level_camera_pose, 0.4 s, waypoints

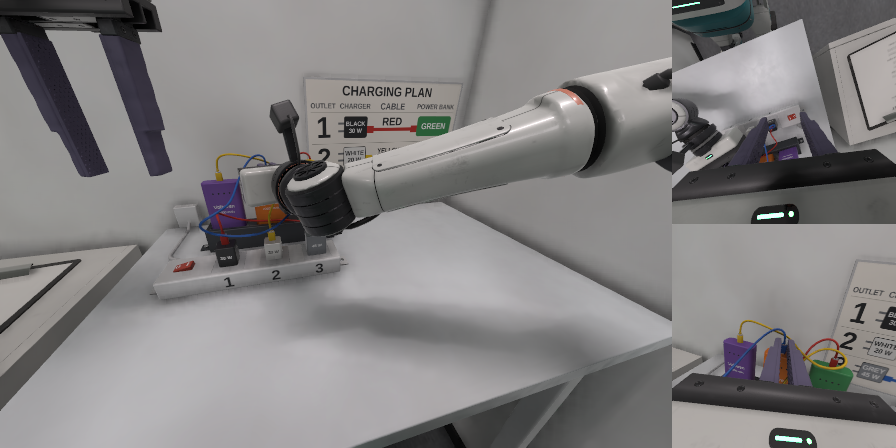R -136 99 446, -47 8 88, 88 0 48, 11. L -229 48 247, 0 100 0, -100 0 -5, 59. Base. Head -3 26. Camera 263, 0 44 90, 100 0 0
R466525362453508588588500548011 L443512312500600500400500495059 B500500500 E500500

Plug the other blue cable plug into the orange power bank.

R466530362453513587588500548000 L443512312501600499400501495059
